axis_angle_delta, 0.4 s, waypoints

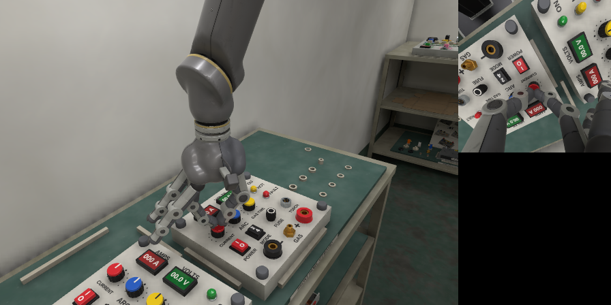R 526 180 101, 2 3 -100, 53 85 4, 0, tips 0 -12 176, 30 119 161, 0 7 178, -30 118 163. Base. Camera 179 510 501, 60 -65 -48, -75 -66 -5

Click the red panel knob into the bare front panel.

position: 0.0 0.1 -1.8; rotation: 0.50 0.77 0.39 0.1; thumb: 0.0 0.9 -0.4; index: 0.0 -1.3 0.8; middle: 0.0 -1.4 -0.6; ring: 0.0 -0.8 0.6
base: 0.0 0.0 0.0
